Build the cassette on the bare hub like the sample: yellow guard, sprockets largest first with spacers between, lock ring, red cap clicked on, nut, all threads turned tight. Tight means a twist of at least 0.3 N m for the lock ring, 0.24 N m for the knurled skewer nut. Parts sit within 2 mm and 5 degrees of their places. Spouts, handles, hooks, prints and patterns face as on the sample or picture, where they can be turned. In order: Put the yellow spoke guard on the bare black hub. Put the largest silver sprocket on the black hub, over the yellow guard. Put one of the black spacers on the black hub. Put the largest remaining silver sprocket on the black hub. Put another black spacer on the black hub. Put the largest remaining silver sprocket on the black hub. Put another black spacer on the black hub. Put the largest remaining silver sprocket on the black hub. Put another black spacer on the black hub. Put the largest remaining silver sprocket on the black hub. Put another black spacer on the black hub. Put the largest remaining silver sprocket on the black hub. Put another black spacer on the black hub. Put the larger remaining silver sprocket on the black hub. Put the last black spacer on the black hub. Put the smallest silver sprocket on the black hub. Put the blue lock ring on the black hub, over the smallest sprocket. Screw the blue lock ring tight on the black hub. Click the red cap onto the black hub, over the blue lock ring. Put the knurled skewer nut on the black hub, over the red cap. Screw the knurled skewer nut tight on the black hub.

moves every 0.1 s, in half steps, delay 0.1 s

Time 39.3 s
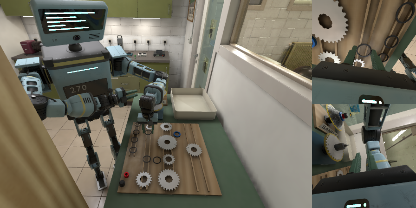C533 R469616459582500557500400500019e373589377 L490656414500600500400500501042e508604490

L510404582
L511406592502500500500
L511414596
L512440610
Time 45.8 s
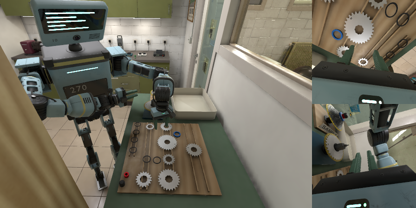C533 R469616459582500557500400500019e373589377 L509645402499600501408500461055e504599477

L507576478
L504556494
L502532502
hold
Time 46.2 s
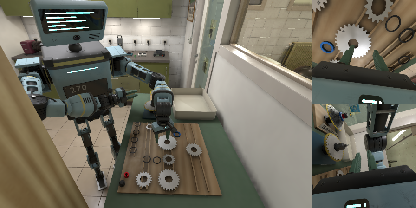C533 R469616459582500557500400500019e373589377 L510659398500600500408500460055e502604475

hold
hold
L500516502500502500500
L500530502500506500500
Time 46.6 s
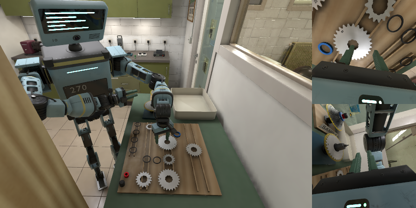C533 R469616459582500557500400500019e373589377 L510660398500600500408500460055e502604475

L498532502
L498520500
L498512500
L498506500500500500479
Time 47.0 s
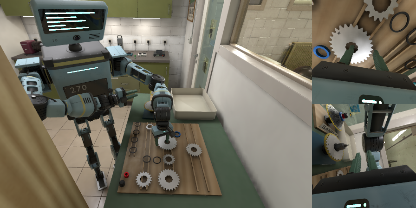C533 R469616459582500557500400500019e373589376 L510666398500600500407500462055e501606475

L500502500
hold
L502500500
hold
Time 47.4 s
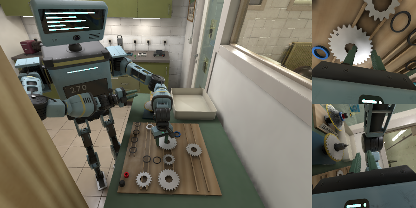C533 R469616459582500557500400500019e373589377 L510666398500600500407500462042e501606475

hold
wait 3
L500472500
L500444504500502500500
L499426516500512500500
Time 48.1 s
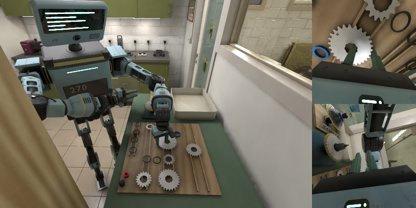C533 R469616459582500557500400500019e373589376 L510665399500600500407500462042e502606475

L498428532500524500500
L498436542500544500500
L497446548502562500500
L495452556502570502500
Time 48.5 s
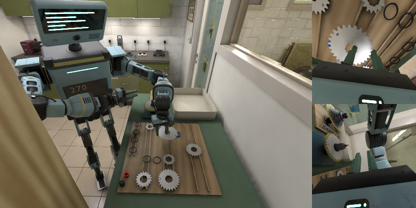C533 R469616459582500557500400500019e373589377 L510648406501600499401500486042e508598484

L495448562502572502500
L495446564500572500500
L495448564500572500500
L495452562502572502500
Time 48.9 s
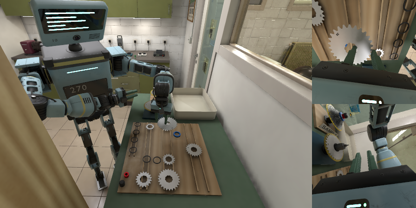C533 R469616459582500557500400500019e373589376 L509637419500600499408501539042e512593497

L495454562502570502500
L496460566502570500500
L496470574500572500500
L494482580500572500500
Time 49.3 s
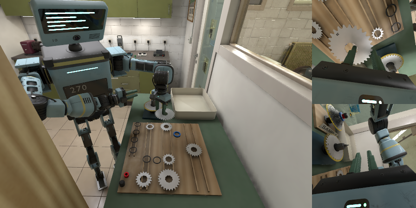C533 R469616459582500557500400500019e373589376 L508629431500600500435500576042e514590506

L494492582502572500500
L492498583502572502500
L494500582502572502500
L494500584500570502500
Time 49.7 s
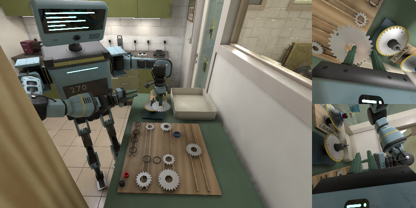C533 R469616459582500557500400500019e373589376 L506627449500600500484500599042e514589524

L492498585500572500500
L492498583500572500500
L494500578502572500500
L494500578502572502500
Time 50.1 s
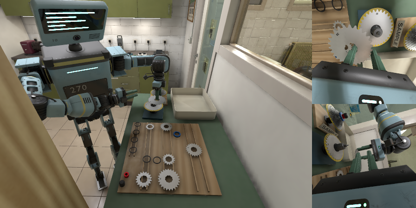C533 R469616459582500557500400500019e373589376 L505627469500600500542500591042e508585547

L494502574500568502500
L495512552500546500500
L497522528500522500500
L501518510500508500500
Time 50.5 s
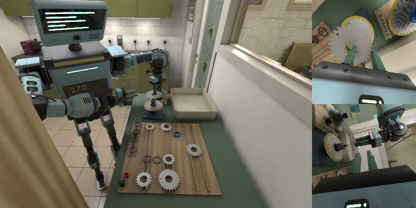C533 R469616459582500557500400500019e373589376 L504628482500600500574500567042e503582558

hold
hold
hold
R510518507
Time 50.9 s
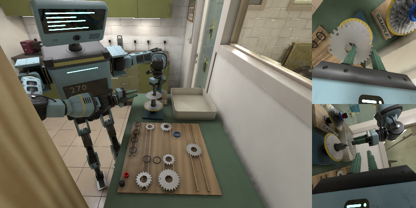C533 R469616459582500557500400500019e373589376 L504630483500600500576500565042e502582560

R523536515
R531550520
R535552522 L500500500500500502500
R535550524e530544534
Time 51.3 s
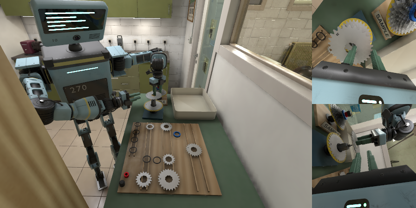C533 R474624462582500557500400500019e376596380 L504630483500600500576500565042e502582560

R535542524
R535526524
R533512522
R529502518
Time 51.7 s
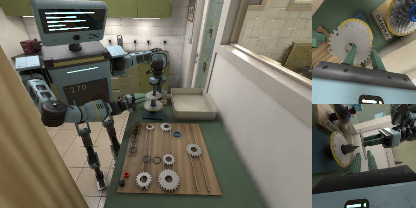C533 R483631468582500557500400500019e383605389 L504630483500600500576500565042e502582560

R521502515
R513500509
R506500504500500500481
R504500502
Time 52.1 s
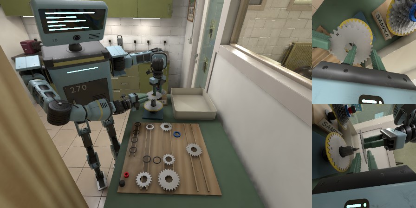C533 R486631470582500557500400500018e386606391 L504630483500600500576500565042e502582560

hold
hold
L498500500500500500510
L500500498500500500506
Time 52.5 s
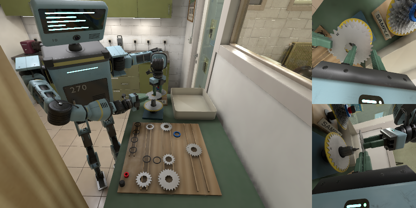C533 R486631470582500557500400500001e386606391 L504630483500600500576500565042e502582560

hold
L500500500
hold
hold
R500514500
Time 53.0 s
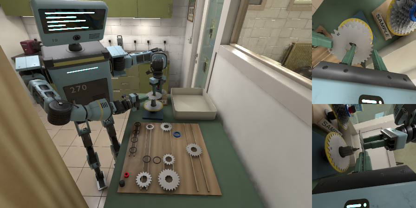C533 R486631470582500557500400500001e386606392 L504630483500600500576500565048e502582559

R500528500e498518506 L500500500500500500540
R498534500 L500500500500500500540
R500528498 L500500500500500500540
R500526498 L500500500500500500540
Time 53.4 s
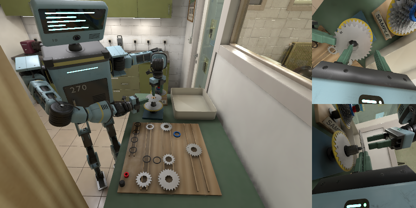C533 R486638470582500557500400500001e385610393 L504630483500600500576500565077e502582560

R500520498 L500500500500500500533
R500512500
hold
hold
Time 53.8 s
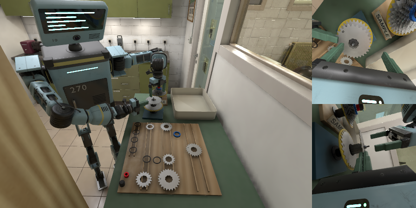C533 R486641470582500557500400500001e385612394 L504630483500600500576500565110e502582560

hold
R498500500500504500500
R496500502502510500500
R496504502502510500500e494514502
R496510502500506500500
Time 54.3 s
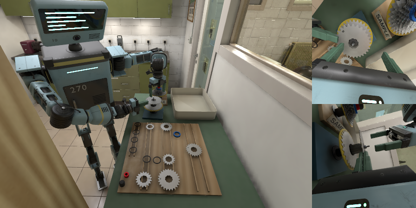C533 R486641470584500554500400500001e385613394 L504630483500600500576500565110e502582560

R498510500
R500512500
R502512500
R500512500
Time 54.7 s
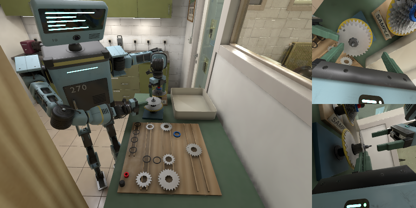C533 R486643471585500552500400500001e384616395 L504630483500600500576500565110e502582560

R500512498
R500508498
hold
hold
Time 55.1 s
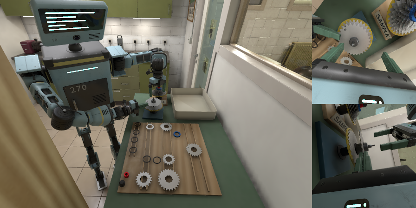C533 R486645471585500552500400500001e384617395 L504630483500600500576500565110e502582560

R500510498498500502500
R500520498496500504500
R500522498496502506500
R500520498496502506510
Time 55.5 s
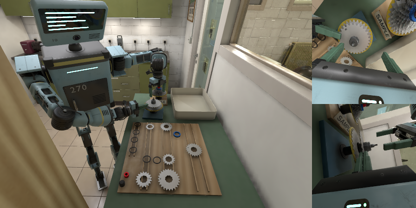C533 R486649471585504552503400502001e384618396 L504630483500600500576500565110e502582560

R502510498496500502507
R500502498
R496500496
R492502492
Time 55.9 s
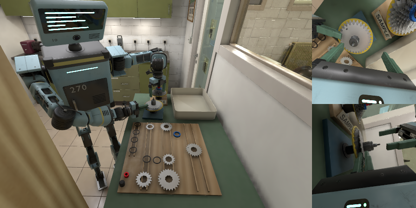C533 R486649471585505552504400503006e384617396 L504630483500600500576500565110e502582560

R485502489
R479502485
R469500476500500502500
R458492464500500502506e470480458
